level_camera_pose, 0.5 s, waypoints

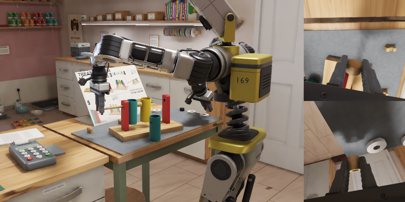R 290 451 1717, 40 81 43, -70 -4 72, 20. L -228 378 1436, 0 100 0, -51 -1 86, 27. Base. Camera 1390, 0 23 97, 100 1 0
R573613679540581543430496572020 L443594609500600500449499586027 B500500500

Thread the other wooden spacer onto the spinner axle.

R546591666498599514438488578015 L443595609500600501449499586000
